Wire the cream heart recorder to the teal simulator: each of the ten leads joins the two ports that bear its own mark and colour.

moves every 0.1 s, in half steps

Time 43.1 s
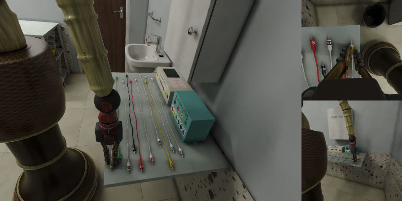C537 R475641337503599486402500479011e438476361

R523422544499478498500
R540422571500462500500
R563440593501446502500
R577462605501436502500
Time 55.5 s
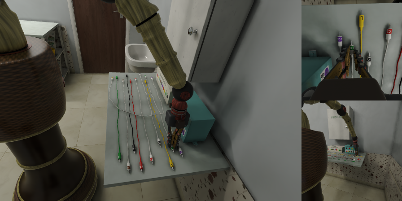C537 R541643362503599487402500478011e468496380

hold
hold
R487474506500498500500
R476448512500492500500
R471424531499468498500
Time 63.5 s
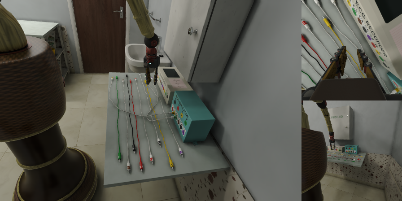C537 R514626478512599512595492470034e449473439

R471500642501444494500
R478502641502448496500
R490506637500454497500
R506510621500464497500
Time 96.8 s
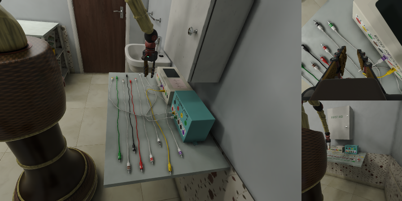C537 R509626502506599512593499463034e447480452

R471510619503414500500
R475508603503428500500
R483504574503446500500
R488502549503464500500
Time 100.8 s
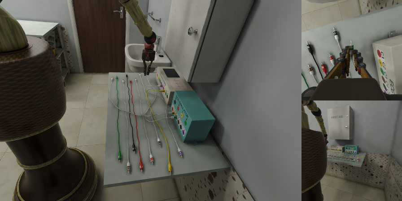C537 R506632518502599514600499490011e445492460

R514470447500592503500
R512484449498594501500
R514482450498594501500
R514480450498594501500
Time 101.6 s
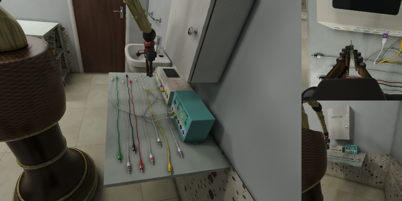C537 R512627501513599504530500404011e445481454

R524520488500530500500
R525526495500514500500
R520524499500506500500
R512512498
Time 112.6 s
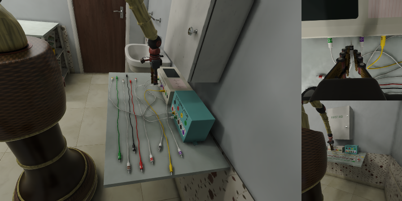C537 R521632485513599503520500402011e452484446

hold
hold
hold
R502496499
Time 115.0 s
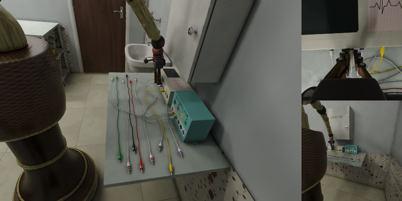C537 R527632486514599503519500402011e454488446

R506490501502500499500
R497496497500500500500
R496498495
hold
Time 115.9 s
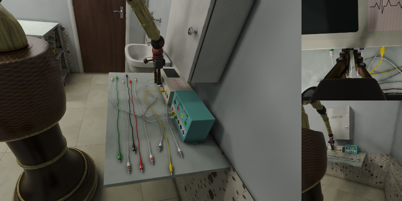C537 R527632486515599503519500402011e453487446

hold
R497496497500500500500
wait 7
R497496497500500500510
R497496497500500500508
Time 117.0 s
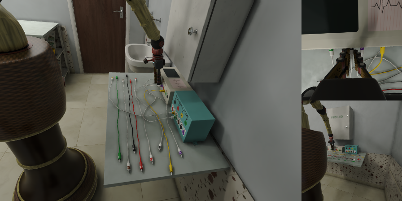C537 R527632486515599503519500402011e453487446

hold
hold
hold
R502496499
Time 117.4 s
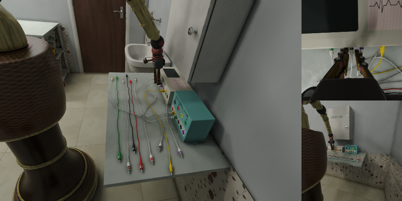C537 R526632486515599503519500402019e453487446

hold
hold
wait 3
R499494498
R499494498500500503500
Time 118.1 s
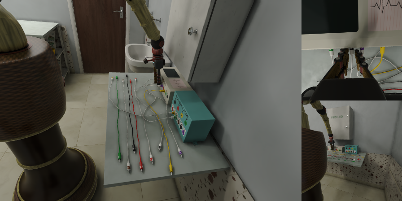C537 R527632486515599503519500402019e453487446

hold
hold
hold
R497492497
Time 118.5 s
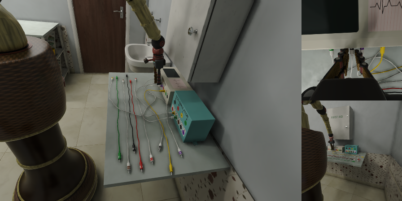C537 R527632486514599502519500402019e454487446

R489474496
R476456496500492500515
R448450506500466500500
R420462519500438500500
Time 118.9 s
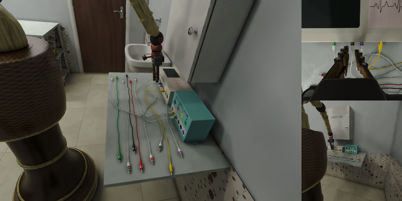C537 R524627486514599503523500403019e451479446

R403480530500418500500
R400494532500410500500
R401506534500406500500
R403512533500406500500
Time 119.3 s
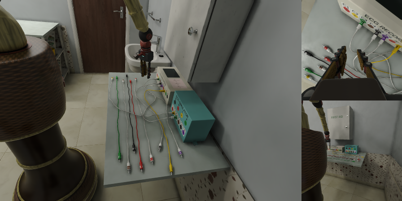C537 R502624493510599511577499436034e443471448

R402516531498408501500
R404516531500412500500
R415514528501422502500
R430510521501434502500
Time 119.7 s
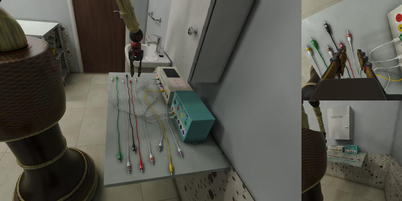C537 R484627499502599514600499491034e437471453

R450506515501452502500
R466504509501468502500
R481500502501482502500
hold
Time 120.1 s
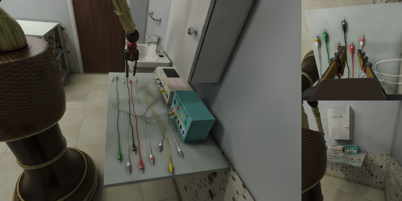C537 R476629502498599514599500517034e435472455

hold
hold
R502508496500500500485
R502522493
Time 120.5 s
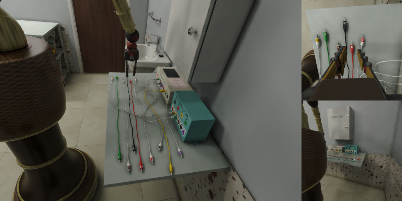C537 R476629502498599514598500518034e435472455

R502536490
R502540490
R501538492
R499532493
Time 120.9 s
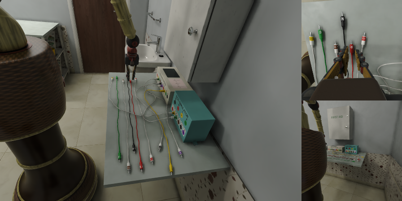C537 R477638500497599514598500518019e437479455

R500522497
R499518496
R506508498
R512502498
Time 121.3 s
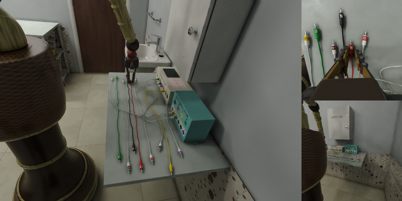C537 R477642500498599514598500518019e438483456

R516496500
R513498500
R507500499
R500506497
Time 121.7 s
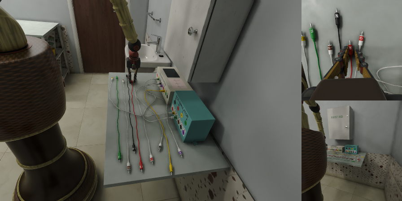C537 R480642501497599514598500518019e439484456

R497504497
hold
hold
R499500498500500500481
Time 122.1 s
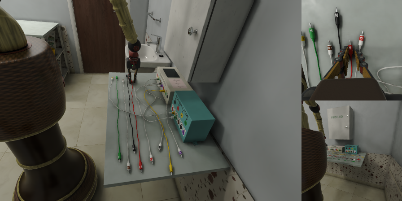C537 R480643501498599514598500518019e439484456

hold
hold
hold
hold
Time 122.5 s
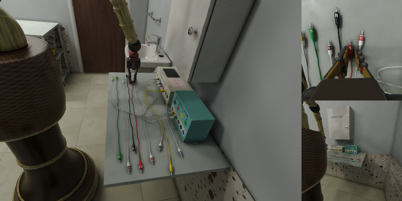C537 R480643501497599513598500518018e439484456

hold
hold
hold
hold
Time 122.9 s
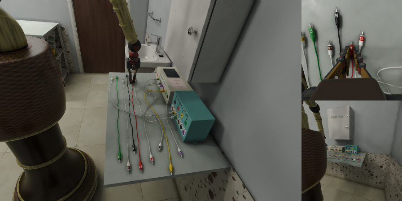C537 R480643501497599513598500518011e439485456

hold
R502474490502502499500
R509446482500510500500
R531420465500532500500
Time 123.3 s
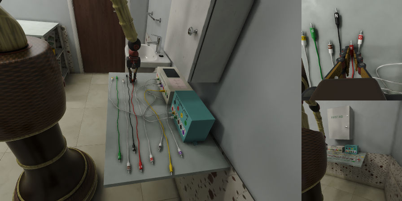C537 R480641500498599514599499517011e439480454

R551416448498558501500
R571432435501580502500
R580452430500592503500
R584476429498598501500
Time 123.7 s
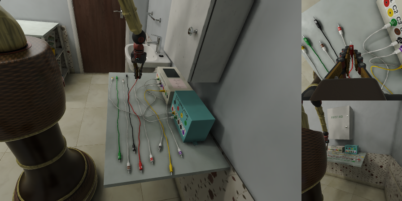C537 R493626488504599514594501466011e442469446

R585486431497598500500
R581498432499598498500
R579500433500594500500
R571504442500582500500
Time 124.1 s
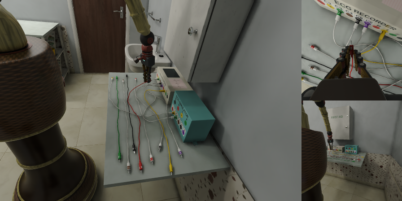C537 R510625475511599508553501415011e448470440

R562508452499566498500
R548518471499542498500
R540524486499524498500
R530528496499512498500
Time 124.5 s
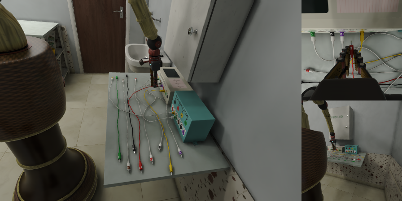C537 R520628469513599503523500403011e453477437

R523522502
R510514500
hold
hold
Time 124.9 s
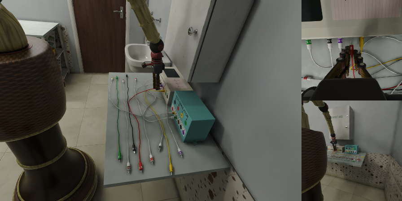C537 R524632469514599502519499402011e455481438

hold
hold
hold
hold
R498498501
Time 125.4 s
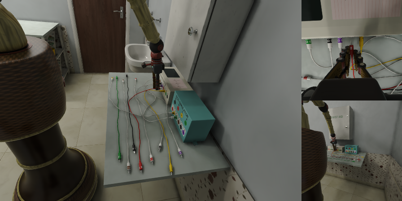C537 R524632469514599502520499402011e455481438

hold
hold
hold
hold
R504496499
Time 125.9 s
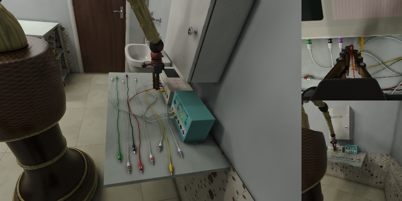C537 R524632469514599502520499402011e455481438

R508496501500502500500
R510496502
R510494502
R508494501
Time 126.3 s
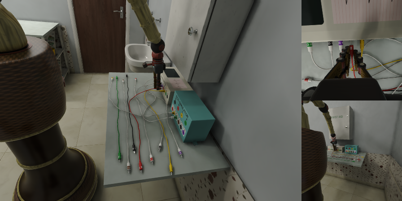C537 R526632470514599502519499402011e456482438

R509494498502500499500
R507496499
R508494501
R513494503
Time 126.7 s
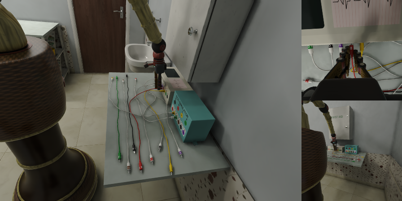C537 R527632470514599502519500402011e456483438

R513494503
R515492503
R514492504502500496500
R515490506
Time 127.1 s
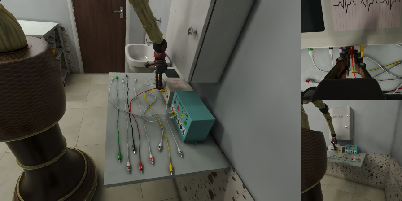C537 R528632470513599502519500402011e457484438

R518488506503498495500
R521486506503498495500
R522484508
R519484508502500493500
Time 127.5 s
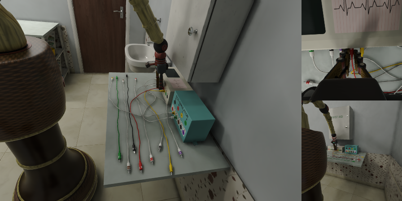C537 R530632470513599502519500402011e457485438

hold
hold
R506490501502500496500
R499496498500500500500
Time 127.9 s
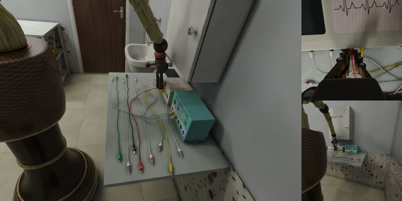C537 R530632470514599502518500402011e457485438

R496498498
hold
hold
R497498497498500501510
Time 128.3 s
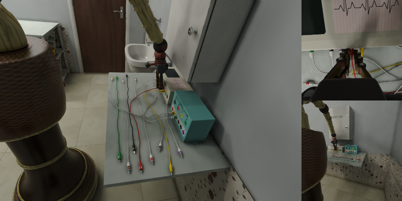C537 R530632470514599502518499402011e457484438

R497498497498500501508
hold
hold
hold
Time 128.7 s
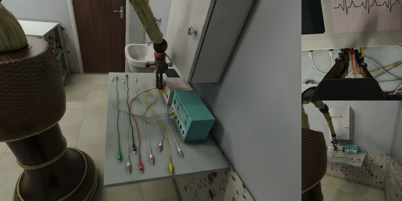C537 R529632470514599501518499402019e457485438

R499494498
hold
hold
hold
R491472495
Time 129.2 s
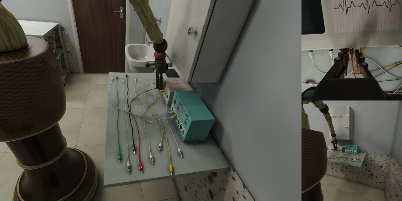C537 R529632470514599501518499402019e457484438

R480450482502506499515
R470444444502526499500
R459464399501546502500
R466484370500560503500
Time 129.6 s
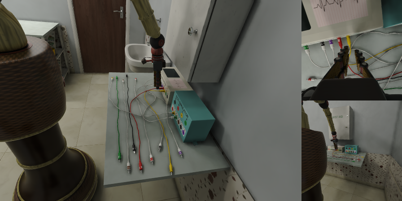C537 R523623457514599500498500400021e454473433

R480494361500568503500
R494504360498572501500
R504506360500574500500
R507508360498574501500
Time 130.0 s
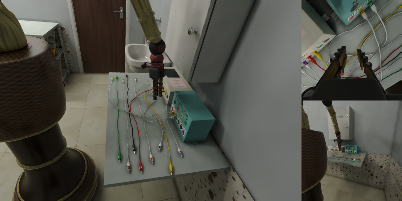C537 R522624430512599494450500413034e455469420

R509504359498574501500
R509506359497572500500
R509506359499574498500
R507506360499574498500
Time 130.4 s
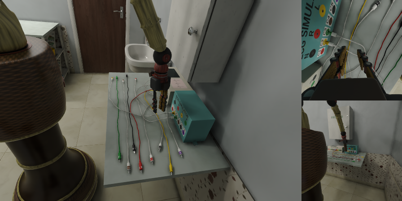C537 R524626405508599489418500443034e458471405

R508506362498574501500
R508506362498572501500
R509506366497570500500
R506504381499564498500
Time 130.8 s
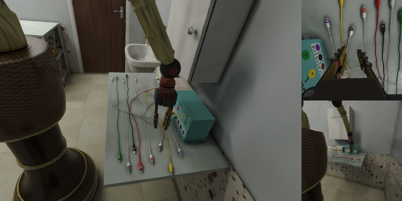C537 R526628374500599487400499496034e461475389

R506502400499554498500
R502502426497540500500
R501500450497526500500
R499498477497512500500
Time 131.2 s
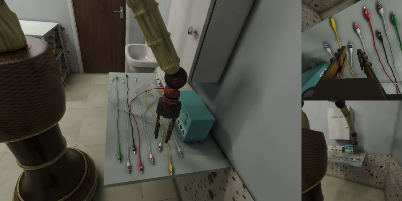C537 R527629361497599487402499521034e462479380

R501496492499504498500
hold
hold
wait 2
R497496503
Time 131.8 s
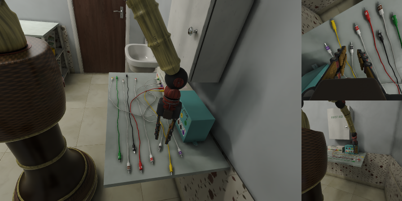C537 R527629360497599486402500522034e462479379

R497494503
R497494503
hold
hold
hold
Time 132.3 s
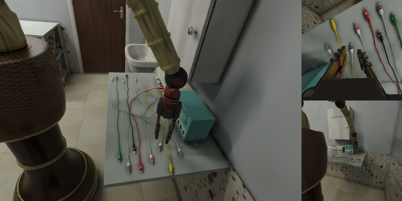C537 R527629361497599486402500522034e462479379

R498512504500500500485
R501528507
R500544510
R505544509
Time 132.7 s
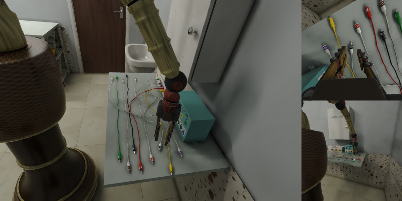C537 R527634362496599486402499522031e464484380

R499540506
R498530504
R496520501
R496516501
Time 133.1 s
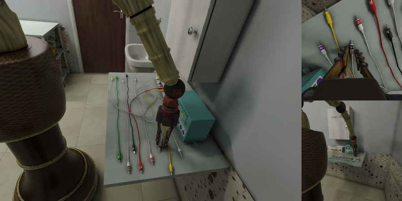C537 R527642363496599486402499522019e466490380

hold
hold
R497498500500500500481
hold
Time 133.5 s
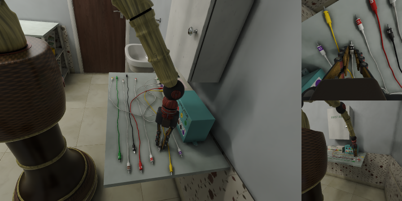C537 R528643362497599486402500522019e466491380

hold
hold
R496498501
hold
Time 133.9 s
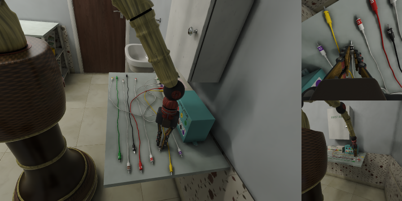C537 R528643362497599486402500522012e466491380

hold
hold
hold
hold
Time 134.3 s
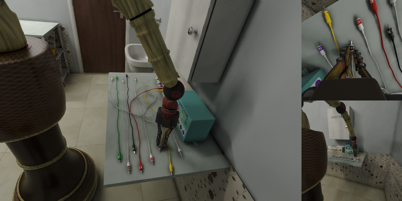C537 R528643362497599486402500522011e466491380

R499472506500496500500
R500446513500488500500
R508430522499462498500
R508440529500434500500
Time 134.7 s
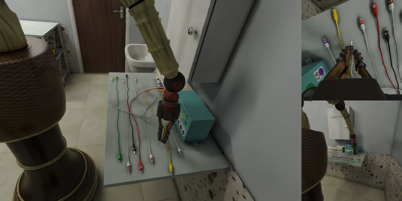C537 R528634365500599486400500504011e464484382

R511460530500412500500
R513476528500404500500
R511486527500404500500
R513486528500404500500
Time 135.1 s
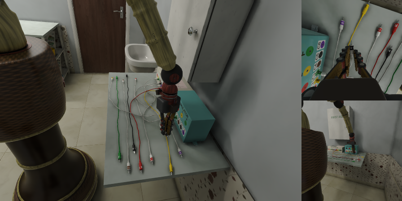C537 R531630371508599488418500443011e462478384

R511486530500402500500
R508486529500402500500
R508486529500402500500
R510486528500406500500
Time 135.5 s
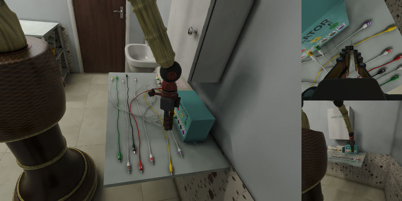C537 R534628377513599496472499404011e462475385

R510490525500416500500
R512496521502430499500
R517510517502450499500
R521520514502468499500
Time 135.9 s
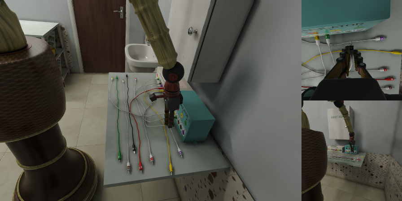C537 R537628381514599502512500401011e463476385

R522526511499484498500
R521522506499494498500
R511512504
hold
